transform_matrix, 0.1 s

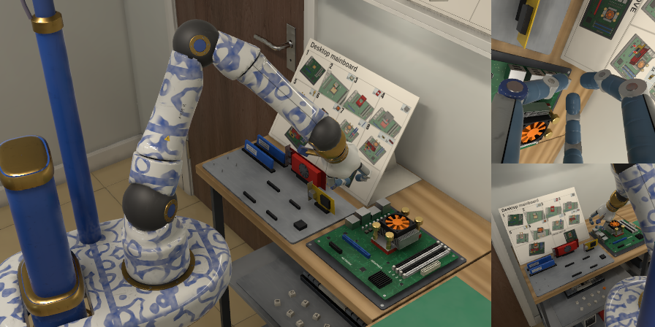R 558 68 129, 47 35 -81, 83 12 54, 17, tips 0 -15 144, 15 9 144, -15 9 144. Base. Camera -156 -1246 1212, 27 77 -57, 94 -35 -4
matrix: -0.291 0.832 0.471 0.558 0.927 0.125 0.353 0.068 0.235 0.540 -0.808 0.129; gripper: 0.017; thumb: 0.000 -0.015 0.144; index: 0.015 0.009 0.144; middle: -0.015 0.009 0.144
base: 0.000 0.000 0.000

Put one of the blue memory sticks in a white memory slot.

matrix: -0.336 0.780 0.528 0.545 0.880 0.061 0.471 0.104 0.335 0.623 -0.707 0.128; thumb: 0.000 -0.018 0.145; index: 0.015 0.009 0.145; middle: -0.016 0.009 0.145
